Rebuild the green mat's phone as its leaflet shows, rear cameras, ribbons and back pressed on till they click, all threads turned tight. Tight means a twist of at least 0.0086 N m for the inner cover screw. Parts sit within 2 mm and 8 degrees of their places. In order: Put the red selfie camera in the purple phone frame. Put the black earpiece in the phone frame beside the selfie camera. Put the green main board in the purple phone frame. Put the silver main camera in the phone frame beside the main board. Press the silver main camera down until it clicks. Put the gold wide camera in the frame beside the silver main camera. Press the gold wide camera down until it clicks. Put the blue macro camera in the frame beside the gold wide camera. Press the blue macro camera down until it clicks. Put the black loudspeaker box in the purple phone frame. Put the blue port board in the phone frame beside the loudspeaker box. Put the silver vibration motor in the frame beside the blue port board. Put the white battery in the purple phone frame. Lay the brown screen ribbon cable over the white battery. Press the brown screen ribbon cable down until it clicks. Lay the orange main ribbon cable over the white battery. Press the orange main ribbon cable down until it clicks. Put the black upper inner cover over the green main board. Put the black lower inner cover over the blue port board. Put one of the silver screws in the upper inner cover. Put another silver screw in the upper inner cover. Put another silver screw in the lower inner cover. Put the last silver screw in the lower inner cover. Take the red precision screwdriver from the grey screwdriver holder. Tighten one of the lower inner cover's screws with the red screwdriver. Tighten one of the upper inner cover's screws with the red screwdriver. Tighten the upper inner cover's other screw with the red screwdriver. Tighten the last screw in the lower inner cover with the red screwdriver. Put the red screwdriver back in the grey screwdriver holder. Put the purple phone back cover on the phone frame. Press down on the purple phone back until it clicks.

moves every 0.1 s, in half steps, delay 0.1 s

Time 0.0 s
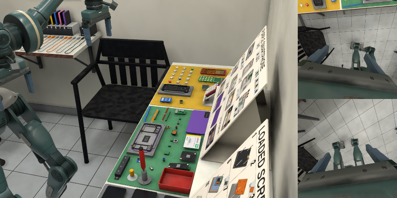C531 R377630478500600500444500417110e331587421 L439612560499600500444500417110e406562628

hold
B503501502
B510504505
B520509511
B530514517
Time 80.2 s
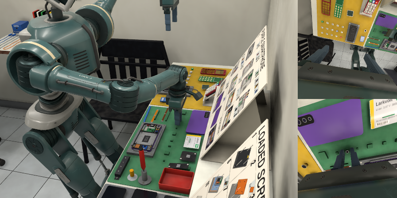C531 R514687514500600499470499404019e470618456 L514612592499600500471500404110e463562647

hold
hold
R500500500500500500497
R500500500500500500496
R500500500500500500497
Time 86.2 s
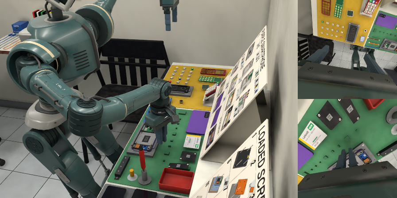C531 R497680477499600500425499434009e449612422 L514612592499600500471500404110e463562647

R556502516499568498500
R554502517499568498500
R553500515499566498500e528500535
R548498513499560498500e528496535
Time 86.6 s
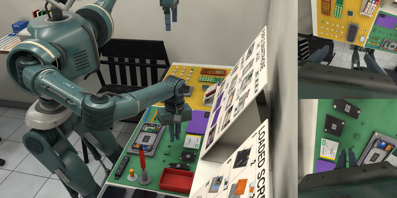C531 R509680480499600500402499479009e456614430 L514612592499600500471500404110e463562647

R544500511499554498500
R537502511502544499500
R528506509502532499500
R519510505500518500500
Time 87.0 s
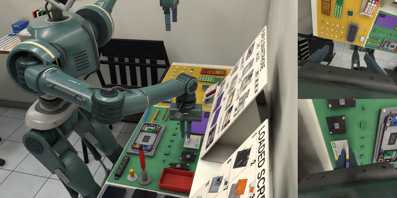C531 R519680482499600500402499519009e462614437 L514612592499600500471500404110e463562647

R511514503499508498500
hold
R501504502500500500500
hold
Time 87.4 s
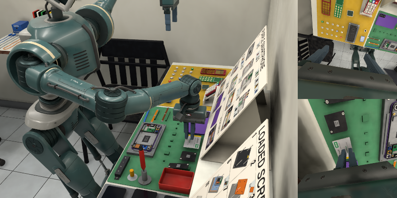C531 R522683483500600500404500528009e463615439 L514612592499600500471500404110e463562647

hold
hold
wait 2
R499506498
R501512497
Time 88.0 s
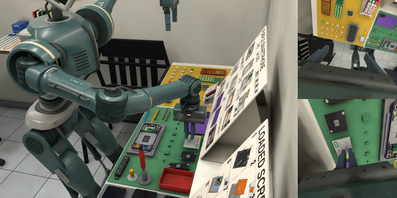C531 R522683483499600500404499528009e463616440 L514612592499600500471500404110e463562647

R502514499499498498500
R502514499
R500512500
R502508499
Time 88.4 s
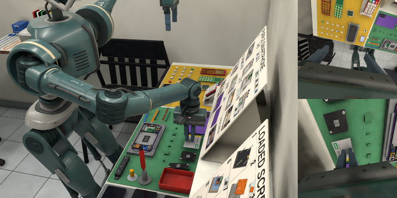C531 R522686483500600500404500527009e463617440 L514612592499600500471500404110e463562647

hold
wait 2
R500502500500500500491
hold
hold
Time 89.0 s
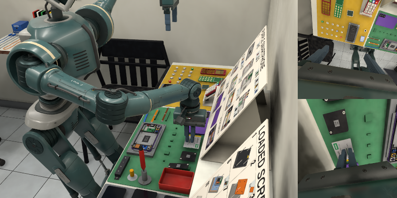C531 R522686483500600500404500527004e463617440 L514612592499600500471500404110e463562647

hold
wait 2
R500490500
R496478500
R478464502
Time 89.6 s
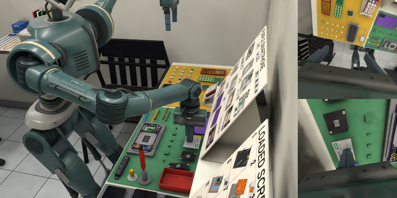C531 R522685483500600500404500527000e463617440 L514612592499600500471500404110e463562647

R452462505498502501500
R425474507
R404490511500502500500
R395500511
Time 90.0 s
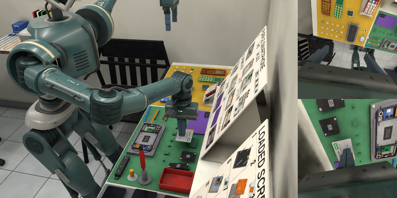C531 R513679484500600499404500528000e459613434 L514612592499600500471500404110e463562647

R396502513
R407500511501502502500
R418500512
R435504508
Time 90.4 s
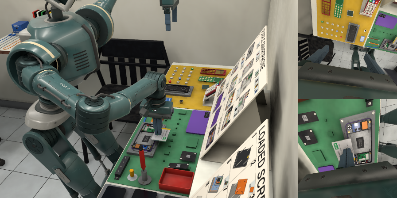C531 R491678487500600500404500529000e452614425 L514612592499600500471500404110e463562647

R450508506
R470512504498502501500
R485514502
R494510501
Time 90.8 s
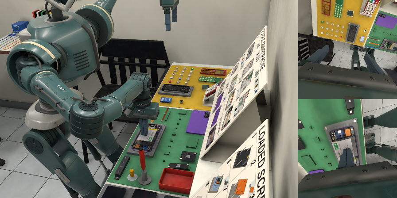C531 R480680489500600499405500530000e449615422 L514612592499600500471500404110e463562647

hold
hold
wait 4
R498508501
R499514503
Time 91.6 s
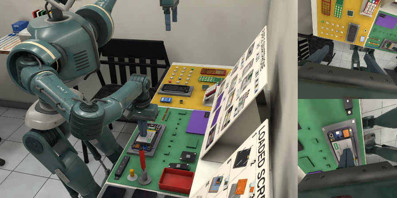C531 R479681489500600499405500530000e449616422 L514612592499600500471500404110e463562647

R499516503
R498510501
R500506500
R500502500
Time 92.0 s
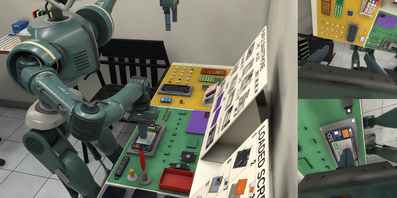C531 R479684489500600499405500530000e449617423 L514612592499600500471500404110e463562647

hold
hold
R500500500498500501510
R500500500498500501509
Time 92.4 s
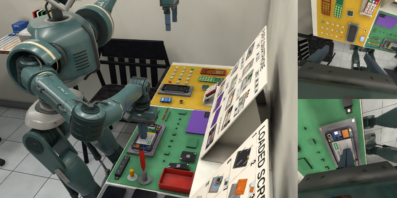C531 R479684489500600499405500530001e449617423 L514612592499600500471500404110e463562647

hold
hold
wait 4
R501490502
R502478508500496500500
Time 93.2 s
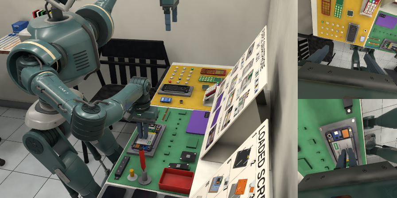C531 R479684489499600498405500530009e449617423 L514612592499600500471500404110e463562647

R509476523500480500500
R518484538500464500500
R524492551501450502500e542486543
R526496559501440502500e545488552
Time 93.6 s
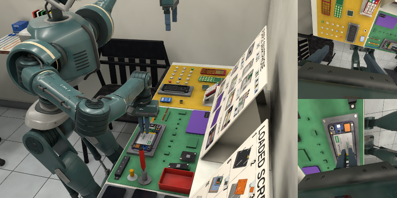C531 R481680493500600498401500517009e453615427 L514612592499600500471500404110e463562647

R527498561500436500500
R527500561502436499500
R528502562503436501500
R527500561501436502500
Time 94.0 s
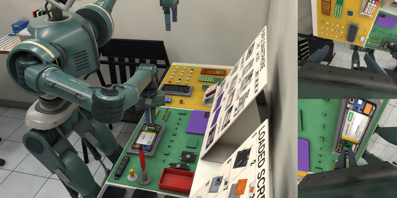C531 R487680506499600498404499471009e462614438 L514612592499600500471500404110e463562647

R525500562500436500500
R525500562502436499500
R526500559503438501500
R527500556503440501500
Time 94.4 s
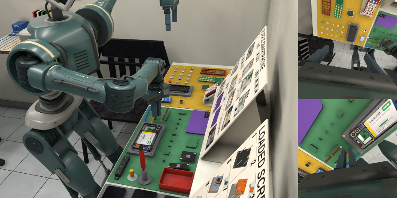C531 R493680519499600499428499431009e469614451 L514612592499600500471500404110e463562647

R522500552502446499500
R518502545502454499500
R515512533500466500500
R512524523500478500500
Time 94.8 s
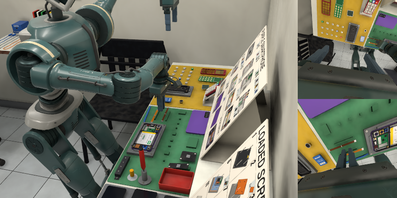C531 R498680530499600499461499408009e472614462 L514612592499600500471500404110e463562647

R505526513502490499500
R501518506502496499500
R500510500
hold
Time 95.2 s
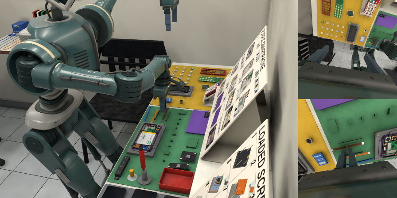C531 R500685533499600500471500404009e473616466 L514612592499600500471500404110e463562647

hold
hold
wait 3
R502504499
R503510498
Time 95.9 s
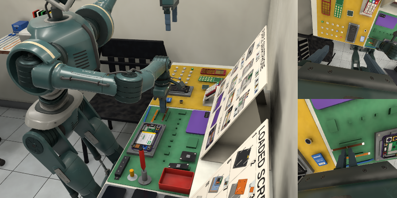C531 R500685533499600500471500404009e473616466 L514612592499600500471500404110e463562647

R503516498
R502516499
R500512500
R500508500
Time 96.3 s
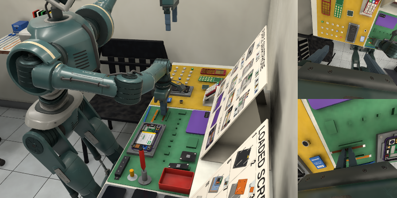C531 R501688533499600500471500404009e473618466 L514612592499600500471500404110e463562647

hold
hold
R500504500500500500491
hold
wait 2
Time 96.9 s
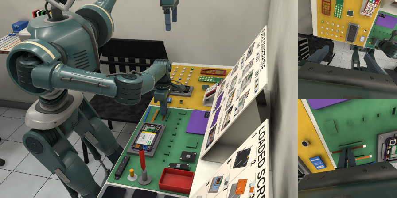C531 R501688533500600500471500404002e473618466 L514612592499600500471500404110e463562647

hold
hold
R500492500
R499480498
R497460488
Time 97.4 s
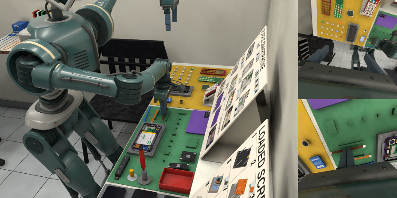C531 R500687533500600500471500404001e473618466 L514612592499600500471500404110e463562647

R490452471
R476466444
R466486420
R461496407
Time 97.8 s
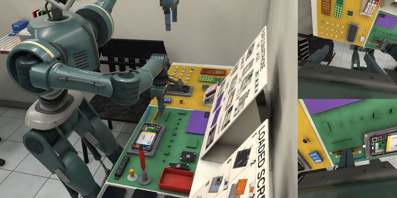C531 R497680525500600500471500404001e472613458 L514612592499600500471500404110e463562647

R461500407
R460500410
R461502411
R466502420498500501500
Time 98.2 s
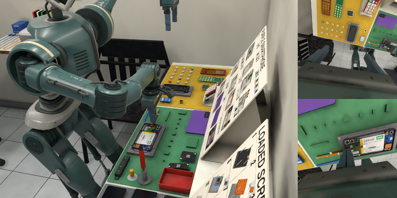C531 R488679505500600500471500404001e463611439 L514612592499600500471500404110e463562647

R472502433
R478504448
R484508461
R490512476
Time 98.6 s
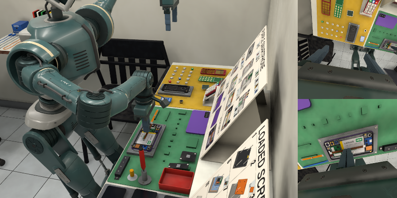C531 R482680492500600500471500404001e454610426 L514612592499600500471500404110e463562647

R495512487
R498508497
hold
hold
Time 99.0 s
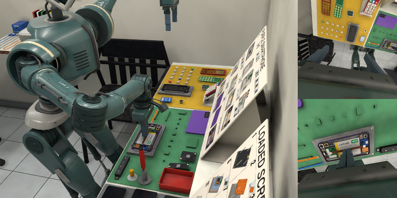C531 R481682490499600500471500404001e451611424 L514612592499600500471500404110e463562647

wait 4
R498504501
R498508504
R498508504
R498506501
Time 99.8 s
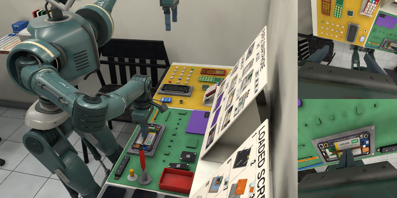C531 R481683490499600500471500404001e451612424 L514612592499600500471500404110e463562647

hold
hold
hold
R500500500500500500510
R500500500500500500508
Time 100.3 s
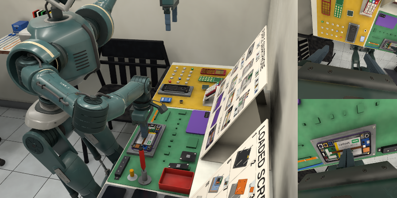C531 R480683490499600500471500404001e451612424 L514612592499600500471500404110e463562647

hold
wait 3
R503498501
R508494498
R512494497
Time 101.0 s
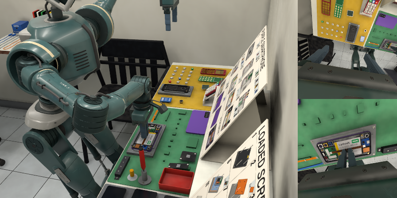C531 R480683490499600500471500404007e451612424 L514612592499600500471500404110e463562647

R511496496
R510498497
hold
hold
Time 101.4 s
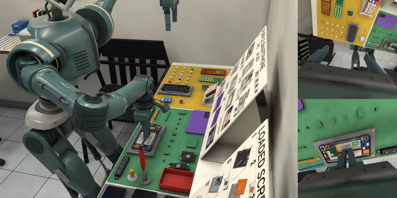C531 R483682490499600500471500404007e451611424 L514612592499600500471500404110e463562647

hold
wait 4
R500504500
R500508500
R500512500
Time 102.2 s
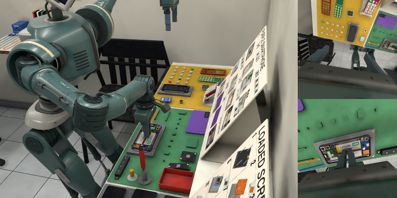C531 R483683490499600500471500404007e452612424 L514612592499600500471500404110e463562647

R500512500
R500512500
R500516500
R500522500
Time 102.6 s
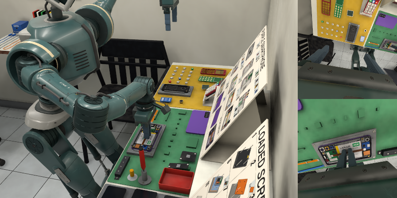C531 R483684490500600500471500404007e452612425 L514612592499600500471500404110e463562647

R500526500
R500500500
hold
hold
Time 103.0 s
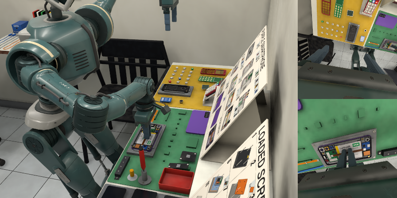C531 R483684490499600500471499404007e452612425 L514612592499600500471500404110e463562647

hold
hold
hold
R500496500
R500494500
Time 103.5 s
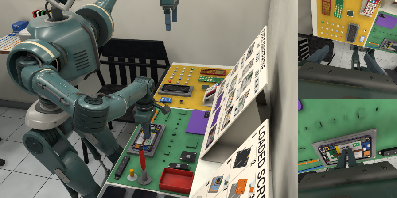C531 R483684490499600500471500404007e452612425 L514612592499600500471500404110e463562647

R500492500
R500494500
hold
hold
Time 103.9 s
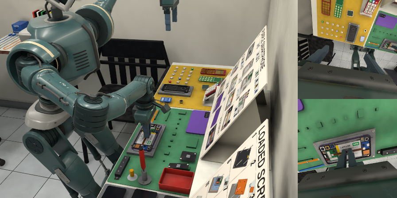C531 R483683490499600500471500404007e451612424 L514612592499600500471500404110e463562647

hold
R501490506498500501503
R502480515
R505484539
R507494563
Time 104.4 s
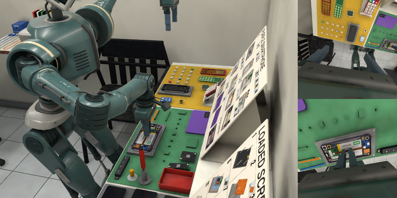C531 R483681491499600499471499404010e453611426 L514612592499600500471500404110e463562647

R509498585
R511500601502500499500
R512500602
R512500598
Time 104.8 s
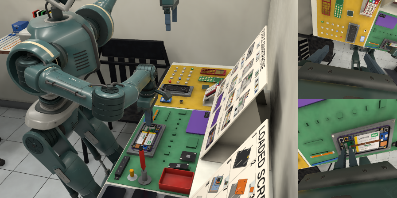C531 R485680508499600499471499404010e463612439 L514612592499600500471500404110e463562647

R510500587
R507502575
R507512554
R505524536
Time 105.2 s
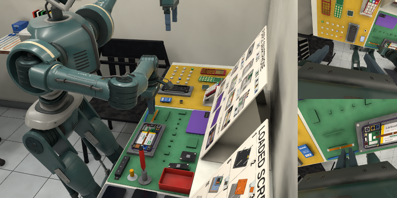C531 R488680526499600499470499404010e471614456 L514612592499600500471500404110e463562647

R502524520
R500518507
R500510500
hold
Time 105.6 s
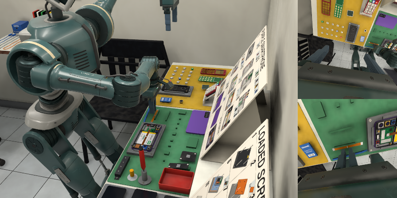C531 R489684532499600499471499404010e472617461 L514612592499600500471500404110e463562647

hold
hold
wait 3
R500506500
R502512499
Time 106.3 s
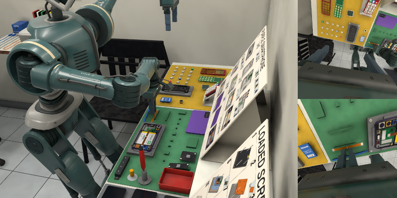C531 R489685532500600500471499404010e472617461 L514612592499600500471500404110e463562647

R501516497
R501516497
R499512498
R500508500
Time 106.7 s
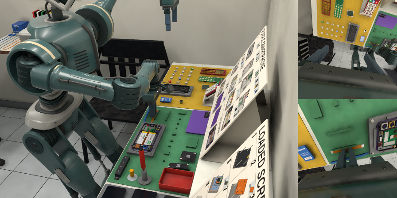C531 R489688531500600499471499404010e471619461 L514612592499600500471500404110e463562647

hold
hold
R500504500500502500490
hold
R500504500500500500500
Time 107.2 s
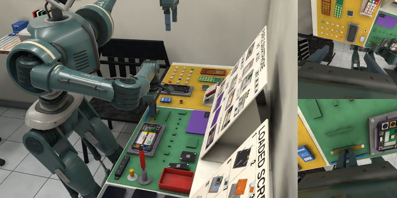C531 R489688531500600500470500405005e471619461 L514612592499600500471500404110e463562647

hold
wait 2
R499490498
R500476496
R498458480
